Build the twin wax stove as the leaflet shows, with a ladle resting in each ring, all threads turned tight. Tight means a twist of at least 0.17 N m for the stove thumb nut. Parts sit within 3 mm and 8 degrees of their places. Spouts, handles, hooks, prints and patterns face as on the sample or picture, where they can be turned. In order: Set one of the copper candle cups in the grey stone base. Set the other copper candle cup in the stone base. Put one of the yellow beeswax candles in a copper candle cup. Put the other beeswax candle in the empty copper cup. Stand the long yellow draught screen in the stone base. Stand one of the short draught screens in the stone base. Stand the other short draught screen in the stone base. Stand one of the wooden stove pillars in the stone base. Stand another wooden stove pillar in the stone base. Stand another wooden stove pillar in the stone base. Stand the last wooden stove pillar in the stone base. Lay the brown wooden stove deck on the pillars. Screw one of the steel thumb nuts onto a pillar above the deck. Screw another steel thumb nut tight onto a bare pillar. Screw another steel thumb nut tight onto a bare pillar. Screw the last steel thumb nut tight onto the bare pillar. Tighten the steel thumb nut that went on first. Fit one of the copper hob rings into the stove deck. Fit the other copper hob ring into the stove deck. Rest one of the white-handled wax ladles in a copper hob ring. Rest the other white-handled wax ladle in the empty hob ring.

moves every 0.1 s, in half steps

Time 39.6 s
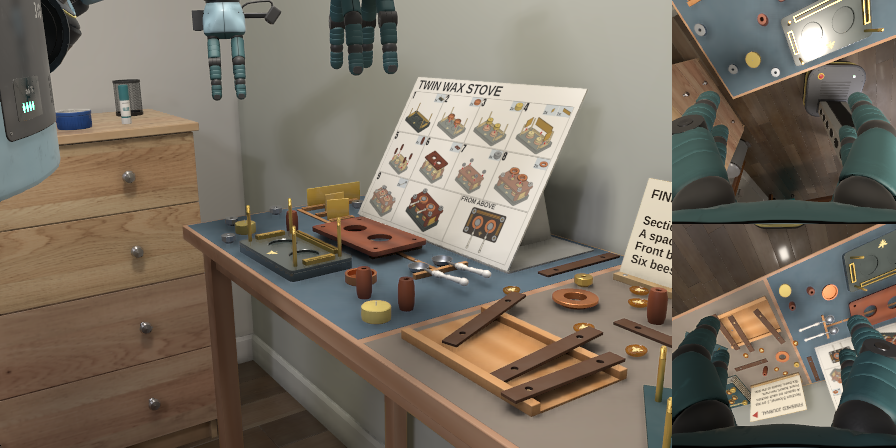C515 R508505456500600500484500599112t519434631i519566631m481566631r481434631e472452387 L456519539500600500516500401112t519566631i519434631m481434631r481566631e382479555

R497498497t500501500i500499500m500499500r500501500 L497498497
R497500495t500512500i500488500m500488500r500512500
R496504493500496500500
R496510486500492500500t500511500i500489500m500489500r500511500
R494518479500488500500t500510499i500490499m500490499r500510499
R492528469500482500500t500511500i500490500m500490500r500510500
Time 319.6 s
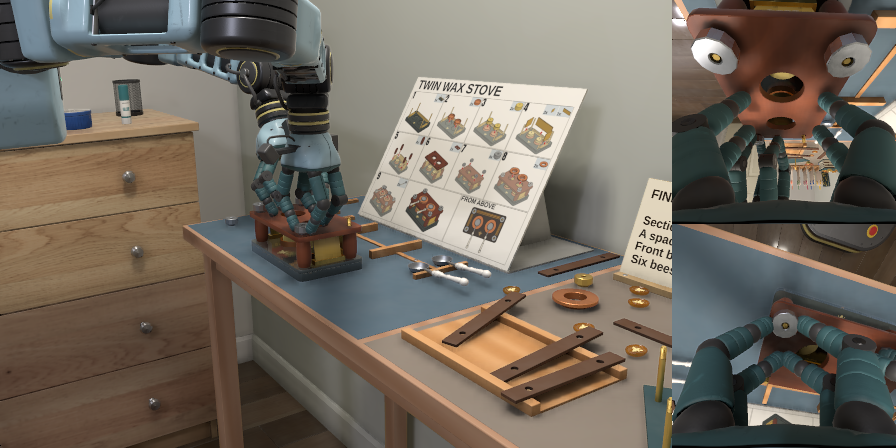C515 R490565500500600500428500570017t518485630i519518631m481504627r481494627e481491427 L483563524524588459586500552060t519538631i519462631m481462631r481538631e411498592

R502500499500512500500
hold
hold
R501500502500502500500
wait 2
Li500508501
hold
R502500501500506500500
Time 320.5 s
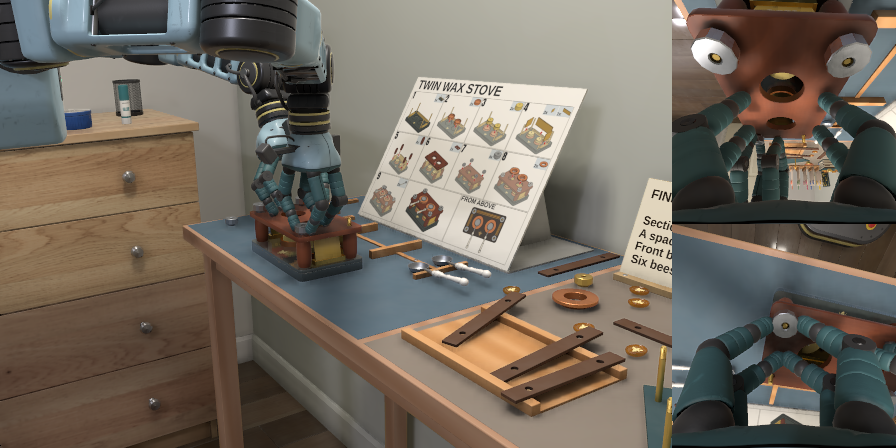C515 R490565500500600500432500573017t518485630i519518631m481504627r481494627e481491426 L483563524524588459586500552060t518538631i519462631m481462631r481538631e411498592

R502500499500514500500
R503500497500522500500
R503500497500528500500
R503500497500524500500
R502500499500516500500
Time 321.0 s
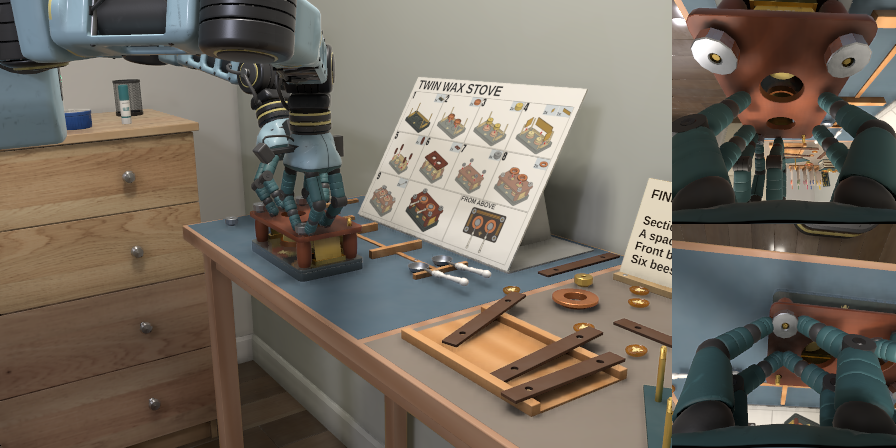C515 R491565499500600500441500580017t518485630i519518631m481504627r481494627e480492426 L483563524524588459586500552060t518538631i519462631m481462631r481538631e411498592

Lt502495500
hold
Li500507501
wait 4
Lt501496500
hold
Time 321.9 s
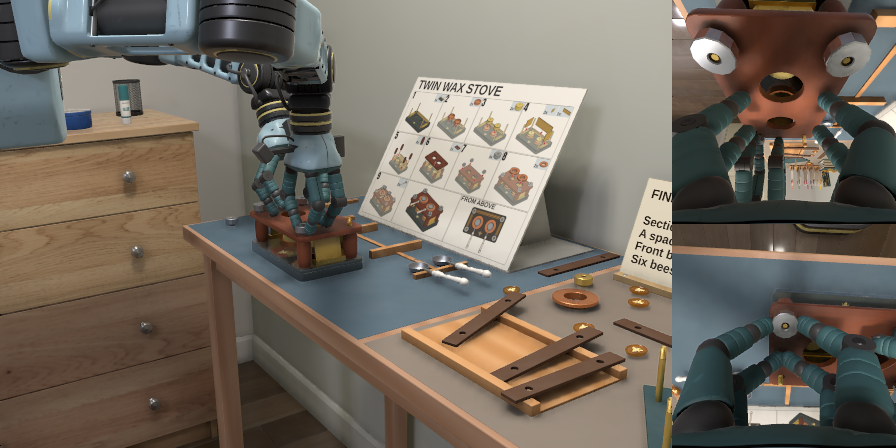C515 R491565499500600500444500583017t518485630i519518631m481504627r481494627e480492426 L483563524524588459586500551060t519538631i519462631m481462631r481538631e411498592

Li500507500
hold
R500500500500504500500
R502500499500510500500
R502500499500516500500 Li500507501
R501500498498520501500
R502500499498518501500
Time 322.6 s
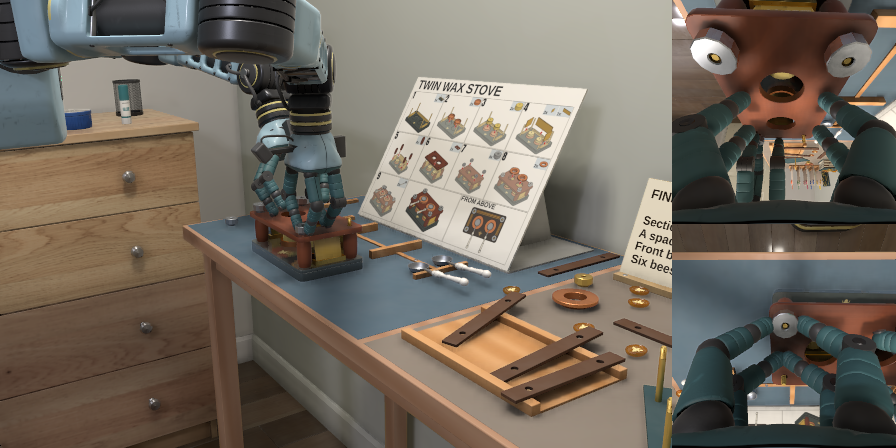C515 R491565499500600500449500586017t518485630i519518631m481504627r481494627e480492425 L483563523525588459586500551060t519538631i519462631m481462631r481538631e411498592

R502500499
R502500499500506500500 Lt501496501
hold
hold
hold
hold
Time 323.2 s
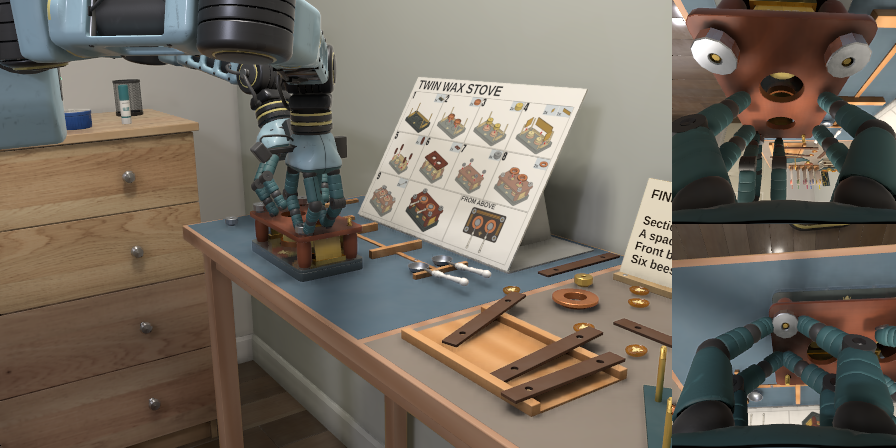C515 R491565499500600500453500588017t518485630i519518631m481504627r481494627e480492425 L483563523525588459586500552060t519538631i519462631m481462631r481538631e411498592

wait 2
Li500506501
Lt501496500
hold
L498522501
L498516501
Rt500517492i500472486m500482488r500519488 L499508498t501500501i500502502m500496500r500504500
Rt500502499i500497499m500498499r500502499 L499502498t501501501
R501492502t500498500i500502500m500502500r500498500 L499492498t501497500i500505501m500500501r500499500
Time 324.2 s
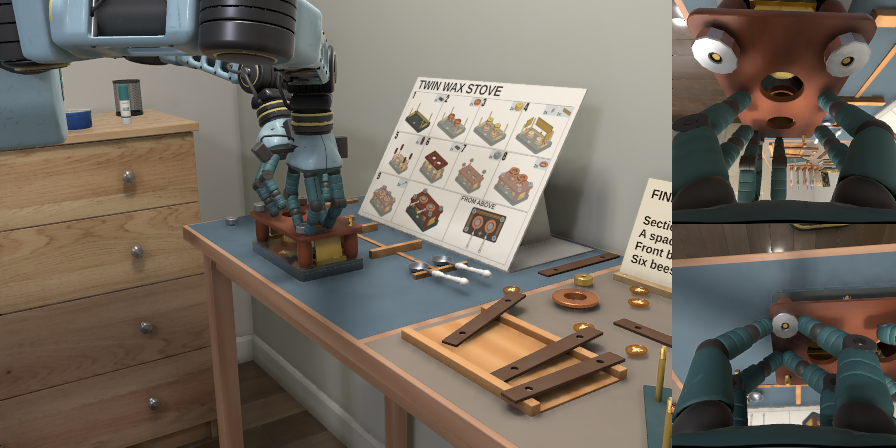C515 R491565499499600500453500588019t517483630i519519631m481505627r481493627e480492425 L484563523524588459586500552059t519538632i519463632m481460631r481540631e411498592

R498478501t500496500i500504500m500504500r500496500 L499476498m500502500r500498500
R490466511500492500500t500499500i500501500m500501500r500499500 L488462511502498499500t500496499i500506499m500506500r500495500
R477462529500470500500t500498500i500502500m500502500r500498500 L469454539504492501500t499502500i500497499m500501500r500499500
R462470551500448500500t501495500i500504500m500513502r500489502e517482547 L446460570509486504500
R454482568500432500500t501494501m500516503r500486503 L432474596512482507500
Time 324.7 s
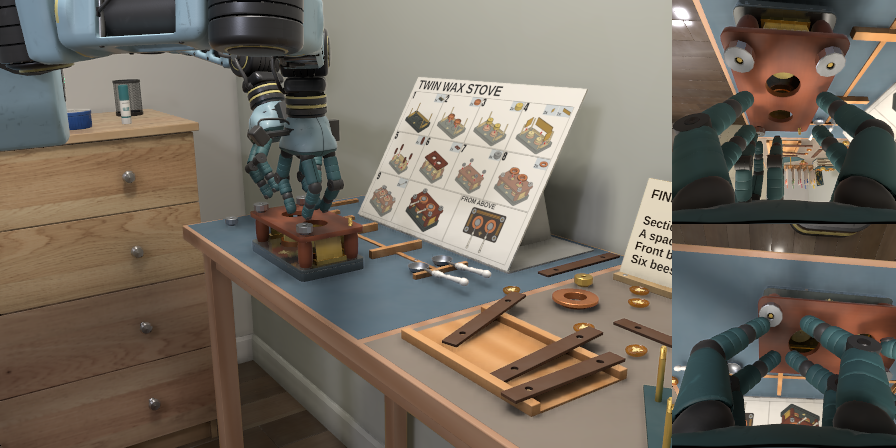C515 R488559504499600500438500579028t518479630i519523631m481512628r481487628e481490428 L479556530526589463583499556057t519537631i519464632m481463631r481537631e408493597

R447492576500424500500m500515503r500487503 L425488609513480509500e433468567
R448498578500420500500t500497501m500510502r500491502e520498577 L420494614513480511500e424466565
R446500576500420500500e517502580 L420498614514480513500
R446504576502420499500t500499500m500503501r500497501e513506579 L418500614514480513500
R446500576502420499500e508502585 L418498614512480513500
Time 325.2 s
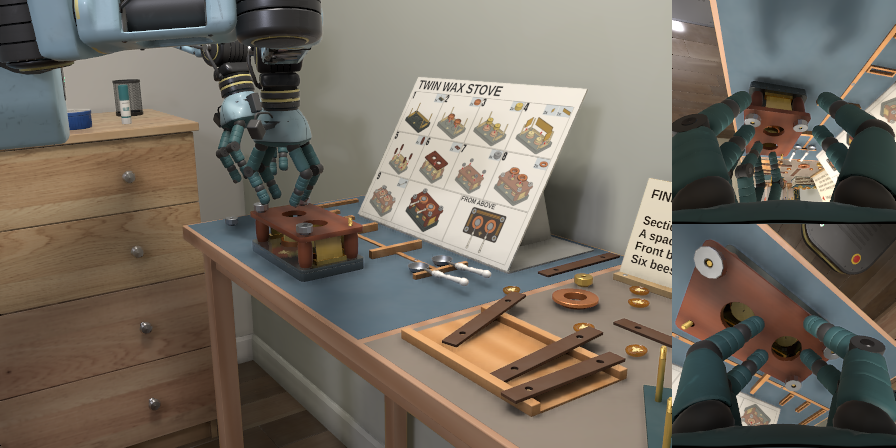C515 R478559520500600500405500533034t518475631i519525631m481525631r481476631e485488444 L463555554524594475574499567059t518538631i519463631m481462631r481538631e392487611

R446500578502418499500 L419498616512480513500
R446500578500418500500 L419498616512478515500
R446500578502418499500 L419500616512478515500
R446500576502420501500 L420500614512478515500
R447500576502420501500 L420498614512480515500
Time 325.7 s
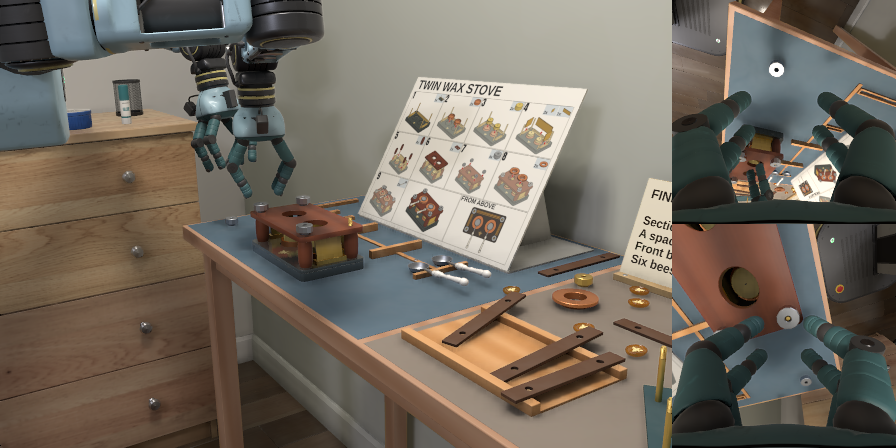C515 R467559536500600499403499474034t518475631i519525631m481525631r481475631e485489462 L447554578518597486563500578059t518538631i519463631m481462631r481538631e372485619

R447500576502420499500 L420498614512480515500e417494514
R447500576502420499500 L421498616510480516500
R447500576502420499500 L421498616510478516500
R447500576502418499500 L421498616510478516500
R447500576502418499500 L422498613511478518500
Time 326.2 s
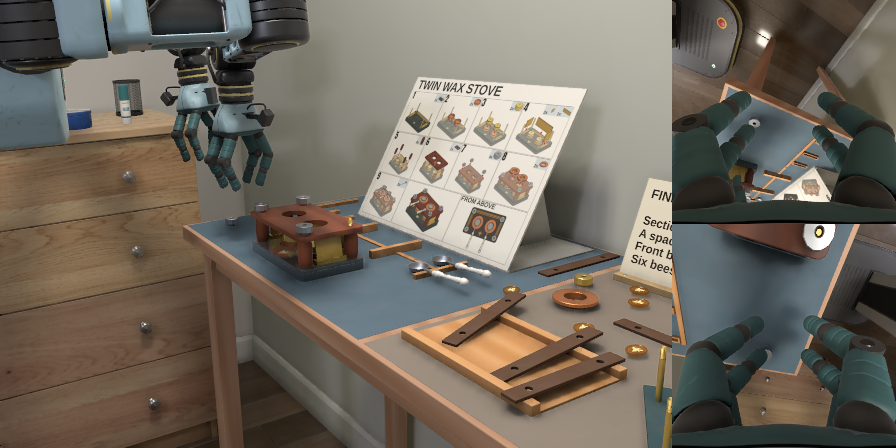C515 R457559551500600499429499429034t518475631i519525631m481525631r481475631e480491480 L432554600510599494551500586059t518538631i519463631m481462631r481538631e353486621

R447500576502418499500 L424500611509480518500
R447504576502420501500 L431500599508482516500
R447510576502420501500 L446500576507486513500
R452528568502426501500 L464498551504490509500
R459560556502436499500 L480498526503494505500
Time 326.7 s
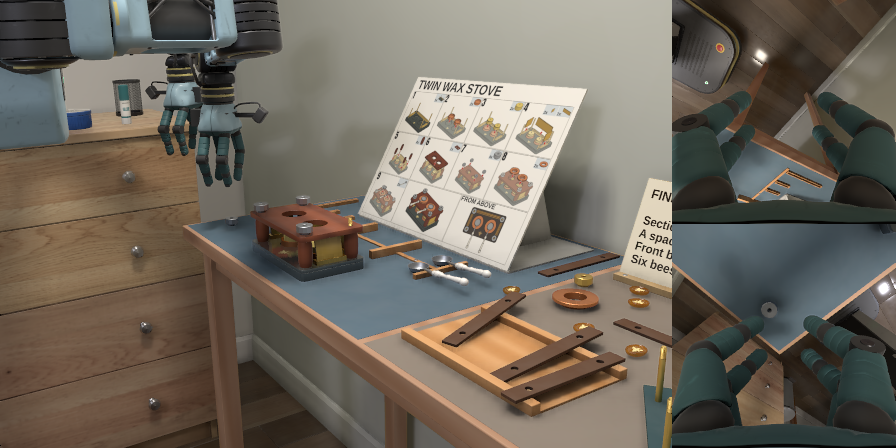C515 R445562569499600499485499401034t518475631i519525631m481525631r481475631e470493496 L419554620501600499540500592059t518538631i519463631m481462631r481538631e343488620

R471580539502454499500
R485576521502474499500
R494556508
R499530498
hold
